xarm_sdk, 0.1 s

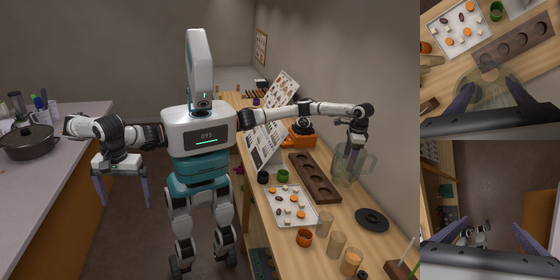R 430 -359 362, 0 -1 -100, -42 -91 0, 128. L 374 605 214, 0 1 -100, -81 58 1, 90. Base. Camera 1079 -309 932, -81 28 -51, 34 94 -2
right.set_servo_cartesian([430.1, -359.1, 362.0, 179.7, -0.1, -24.8])
right.set_gripper_position(850)
left.set_servo_cartesian([373.8, 604.6, 214.4, 179.5, 0.2, -125.8])
left.set_gripper_position(599)
base.move(0.0, 0.0, 0.0)

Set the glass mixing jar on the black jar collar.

right.set_servo_cartesian([429.7, -359.9, 361.9, 179.8, -0.1, -24.8])
left.set_servo_cartesian([385.2, 579.5, 233.1, 179.8, 0.3, -107.8])
left.set_gripper_position(697)
base.move(-0.3, 0.0, 0.0)
